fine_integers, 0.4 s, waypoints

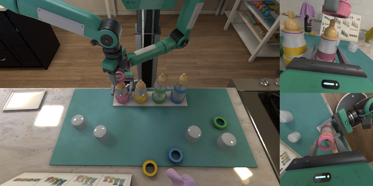R 451 -138 176, 0 0 -100, -93 38 0, 58. L 455 -137 67, 100 0 -3, 0 -100 0, 76. Base. Camera 905 -28 668, -60 -3 -80, -2 100 -2
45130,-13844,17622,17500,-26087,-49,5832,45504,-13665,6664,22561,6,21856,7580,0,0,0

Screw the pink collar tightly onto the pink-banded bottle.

45131,-13839,17628,17493,-26081,-26,4984,45518,-13635,6697,22561,8,21851,4980,2,1,3
